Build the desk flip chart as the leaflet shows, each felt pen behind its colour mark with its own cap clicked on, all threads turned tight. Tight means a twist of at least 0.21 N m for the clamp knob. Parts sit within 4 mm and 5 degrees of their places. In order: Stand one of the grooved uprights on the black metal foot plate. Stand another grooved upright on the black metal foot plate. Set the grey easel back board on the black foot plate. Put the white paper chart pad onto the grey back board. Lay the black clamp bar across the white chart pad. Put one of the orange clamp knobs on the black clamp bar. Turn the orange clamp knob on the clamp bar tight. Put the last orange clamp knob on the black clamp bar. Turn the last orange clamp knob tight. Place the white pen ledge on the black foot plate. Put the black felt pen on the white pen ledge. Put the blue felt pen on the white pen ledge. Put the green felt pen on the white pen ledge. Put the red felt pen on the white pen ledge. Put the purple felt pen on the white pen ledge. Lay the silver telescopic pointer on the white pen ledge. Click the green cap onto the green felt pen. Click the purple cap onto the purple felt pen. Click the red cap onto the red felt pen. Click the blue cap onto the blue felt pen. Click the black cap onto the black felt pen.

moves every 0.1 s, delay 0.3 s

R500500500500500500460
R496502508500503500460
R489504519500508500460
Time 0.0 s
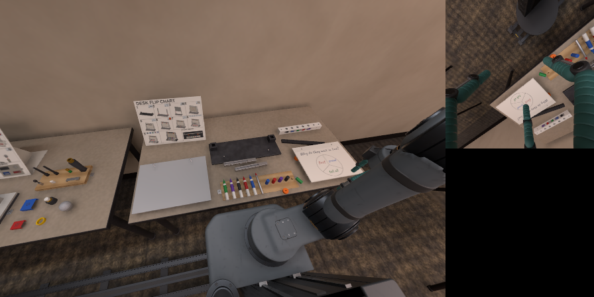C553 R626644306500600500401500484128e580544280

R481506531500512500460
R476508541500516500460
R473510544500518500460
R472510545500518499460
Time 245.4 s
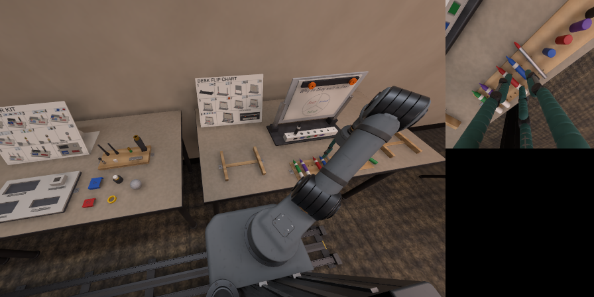C553 R636670355500600500599500515037e601563321

R500522500500499501500
R500525500e510512505
R500522500e508510504
R500514500e505506503
Re502502501
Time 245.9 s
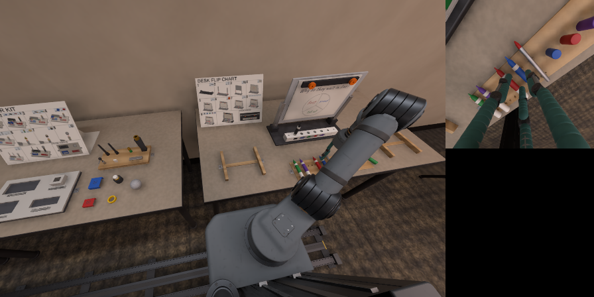C553 R636677355499600500599501516037e604567323

R501500500
hold
R500500500500500499488
hold
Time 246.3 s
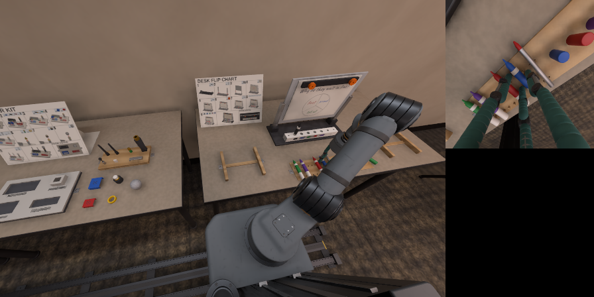C553 R636681355499600500599501516037e605569324

R500500501500500500500
hold
hold
hold
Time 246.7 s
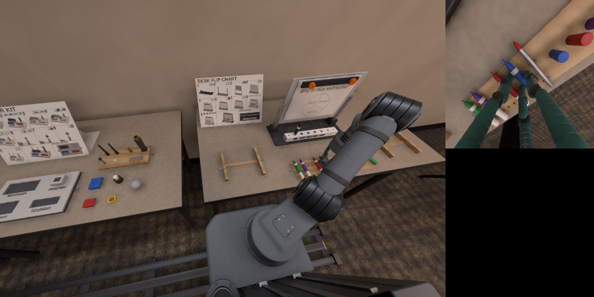C553 R636681355500600500599500516028e605569324

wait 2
R499495500
R499488500500499500490
R499474500500499500490
R499461500501499500490
R499460501502499500490
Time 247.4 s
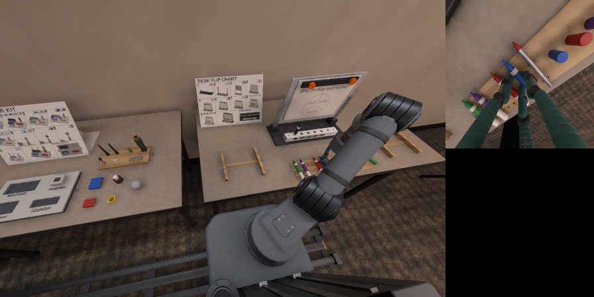C553 R636681355499600500599501516028e605569324

R499466505504500501490
R497474510508499503490
R495481514512498505500
R493484518516498506500
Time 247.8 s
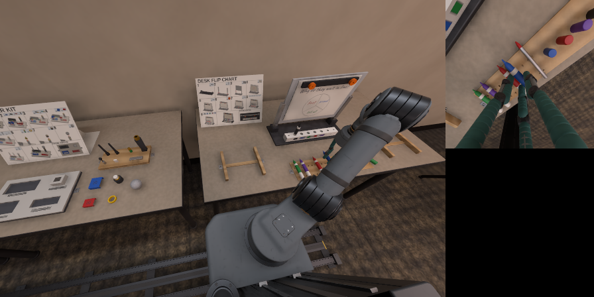C553 R636668356499600501599500516026e601563320

R493484521518498506500
R492484521518497506500
R492484521519497506500
R492486521519498506500
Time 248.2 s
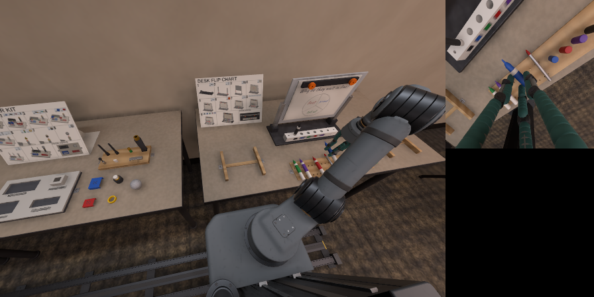C553 R633658362493598518598503519026e600559313

R492487521519498506500e510502484
R492489521519498506500
R492492520519497506500
R492495520519497506500
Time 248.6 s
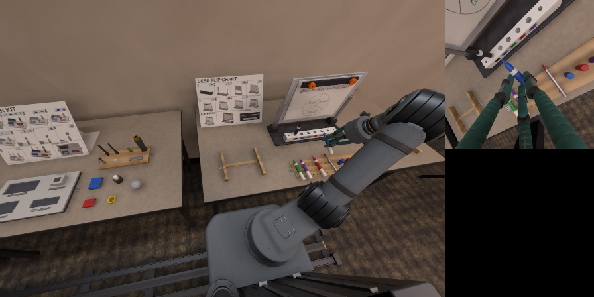C553 R629650372483587546597506525026e603557305

R492498520519498506500
R493500520519498506500
R492502520519498506500
R492505520518498506500
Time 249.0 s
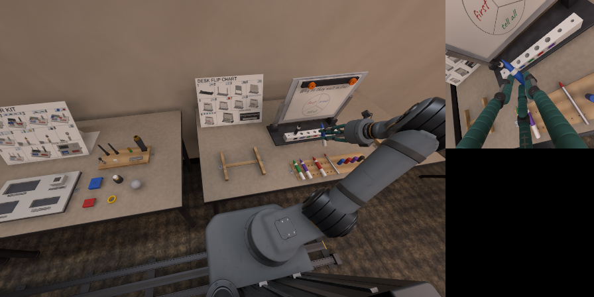C553 R626647382474570567595506531026e608561303

R492507520518498506500
R492509520519497506500
R492510519519498506500
R493510518519498506500
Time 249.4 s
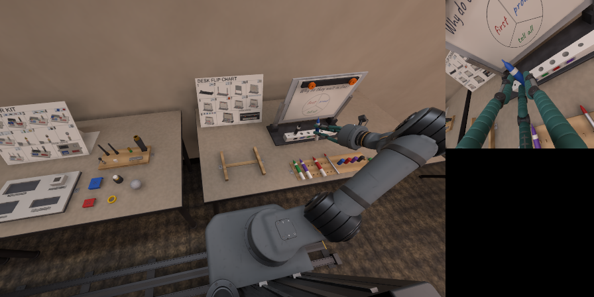C553 R622648391466546582593505536026e617572307

R493510518518498506500
R493509516515499505500
R494507513512499504500
R497504506507499502500
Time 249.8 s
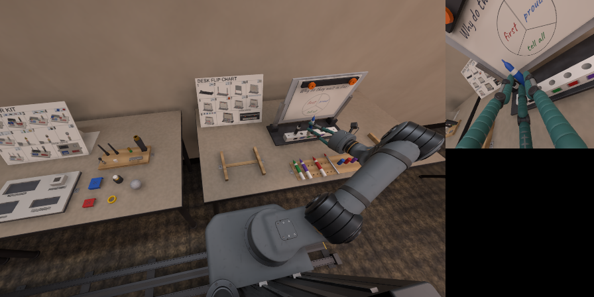C553 R619652399460519590591502541026e625591314

hold
R500500500
hold
hold
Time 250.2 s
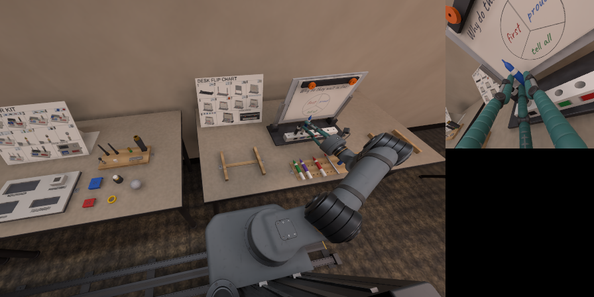C553 R617654403458503590591500542026e626601317

hold
hold
hold
hold
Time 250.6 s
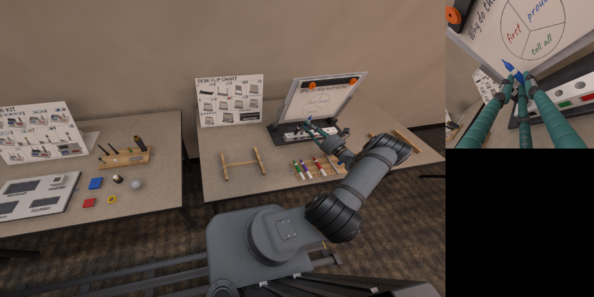C553 R617654404458503591591500542026e626601318

R500503499
R500506499
R501507499
R500507500
R500507500
R500505500
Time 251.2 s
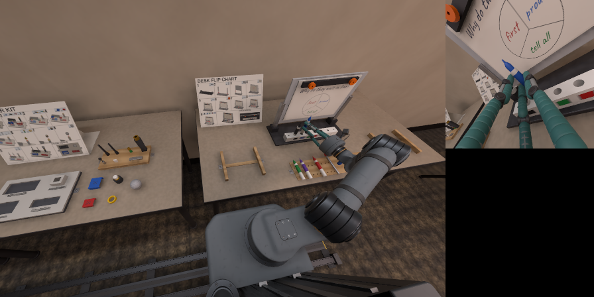C553 R617656403458503591591500542026e626603318

R500504500
R500504500
R500503500
hold
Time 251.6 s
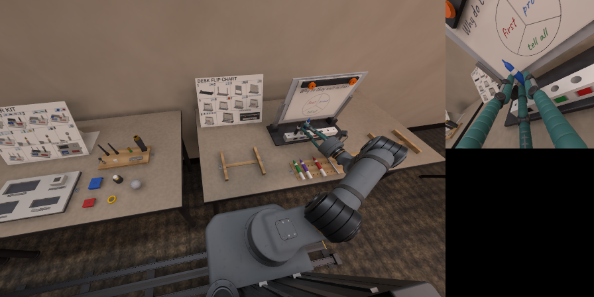C553 R617659403458503591591500542026e627605318

hold
R500506500
R500511500
R500513500
